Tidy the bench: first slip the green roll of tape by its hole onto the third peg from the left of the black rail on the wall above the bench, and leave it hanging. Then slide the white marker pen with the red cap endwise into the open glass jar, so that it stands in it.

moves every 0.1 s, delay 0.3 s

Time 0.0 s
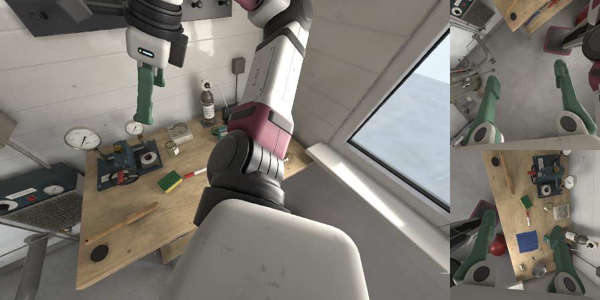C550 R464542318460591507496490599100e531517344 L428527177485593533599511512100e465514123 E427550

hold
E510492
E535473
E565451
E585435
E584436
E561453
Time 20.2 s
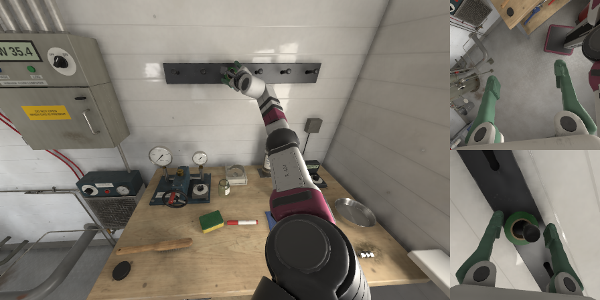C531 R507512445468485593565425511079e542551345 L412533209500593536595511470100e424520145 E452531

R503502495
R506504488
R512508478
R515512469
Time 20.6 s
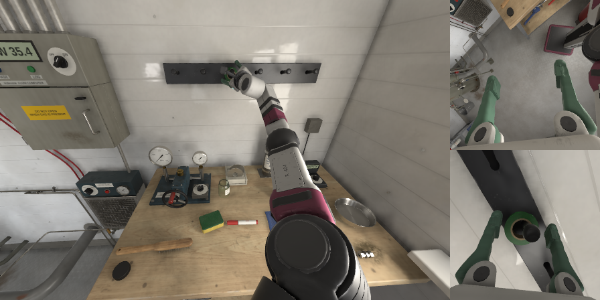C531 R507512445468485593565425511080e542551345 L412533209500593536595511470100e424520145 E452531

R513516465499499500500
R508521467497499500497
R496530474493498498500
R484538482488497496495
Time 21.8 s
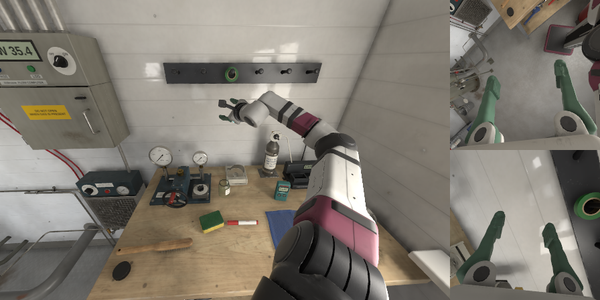C531 R503550419459521589555428542070e571550332 L412533209500593536595511470100e424520144 E452531

R497549474484491495500
R500548472484491495495
R502546469484491496500
R503545467484491496497
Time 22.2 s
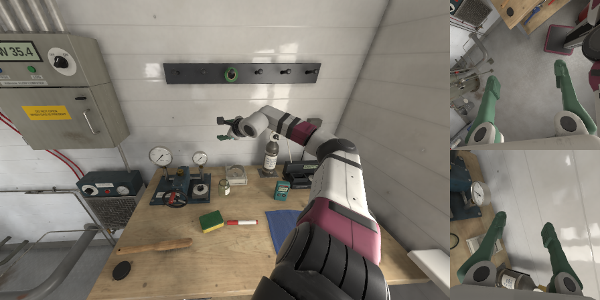C531 R499572409452544576543437564067e573553332 L412533209500593536595511470100e424520145 E452531

R505544466485491496500
R507543466485491497497
R509541465486491497500
R510540463486492497500
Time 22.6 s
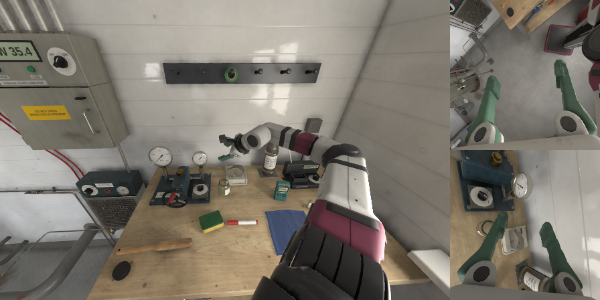C531 R500593395447564556529452583060e576556329 L412533209500593536595511470100e423520145 E452531

R512538462486492497500
R514537461486492498495
R516535460487492498500
R518532460487492498500
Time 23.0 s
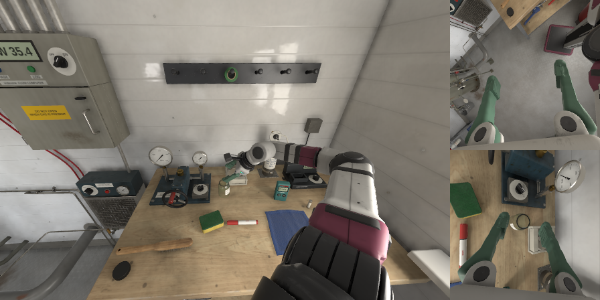C531 R503611380444576534516470594057e581560325 L412533209500593536595511470100e424520145 E452531

R517528463488492499500
R515524468490494499500
R511516478494496499500
R506508488496498499497
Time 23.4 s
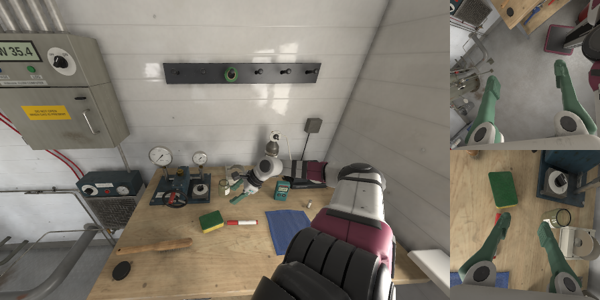C531 R509625365444581514505486599052e586565320 L412533209500593536595511470100e424520145 E452531

R502503495
hold
hold
R500500500500499500497
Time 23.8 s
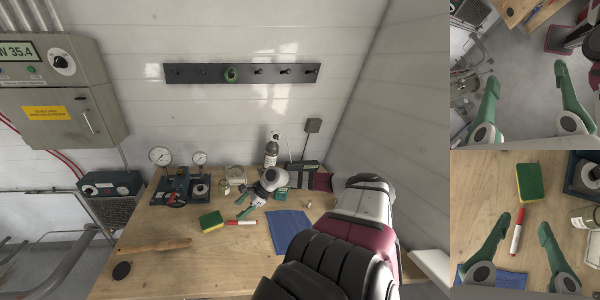C531 R515634352444583499497499600052e588569317 L412533209500593536595511470100e423520145 E452531

hold
hold
hold
hold
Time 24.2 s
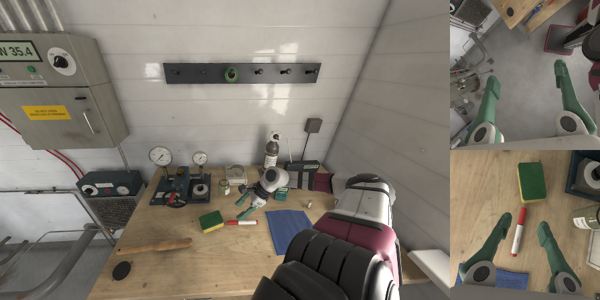C531 R515634352444583498496500600049e589569316 L412533209500593536595511470100e424520145 E452531

R506502501500501500493
R514506500
R523511499
R529516499
R528523499
